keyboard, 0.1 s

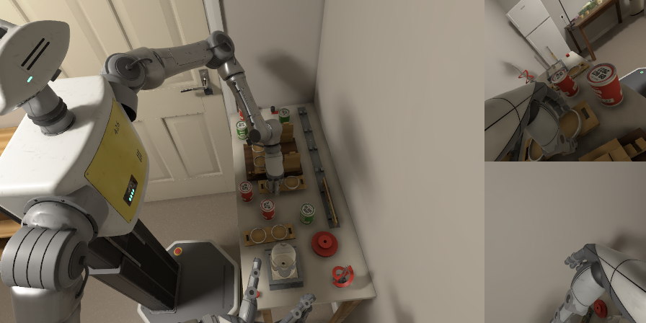R 12 628 164, 54 -1 84, 78 38 -49, 104, tips 9 -10 133, 25 112 135, 7 113 135, -11 113 131. L 11 1050 660, 1 100 -3, -11 3 99, 52, tips 13 -15 134, 26 -83 136, 7 -84 135, -11 -44 64. Base. Camera 1894, -9 80 60, 99 11 0

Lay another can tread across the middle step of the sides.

L> r15 x15
